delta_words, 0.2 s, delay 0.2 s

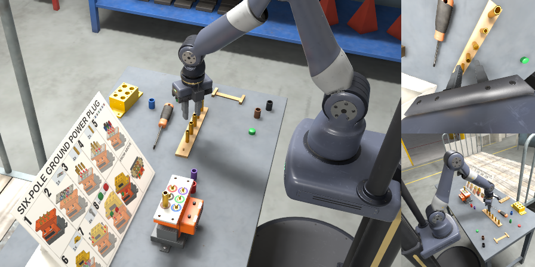R 14 978 1157, 1 100 0, 87 0 49, 31. Base. Camera 1893, 3 68 74, 100 -4 0

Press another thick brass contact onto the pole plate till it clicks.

R down 8 away 2 tipaway 0 B500500500
